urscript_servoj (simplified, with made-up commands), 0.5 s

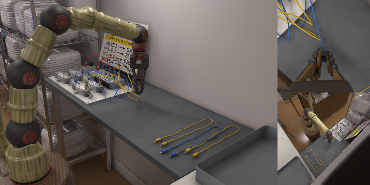R joints -4 9 19 83 3 68 -52, 619 54 90, 3 4 -100, 82 -58 0, 11. Torso joints 41. Camera -170 -1027 635, 54 75 -39, 81 -59 0
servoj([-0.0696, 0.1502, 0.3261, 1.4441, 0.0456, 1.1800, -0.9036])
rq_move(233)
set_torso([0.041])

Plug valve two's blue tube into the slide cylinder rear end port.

servoj([-0.1550, 0.0715, 0.2611, 1.4134, 0.1400, 1.2361, -0.7274])
rq_move(243)
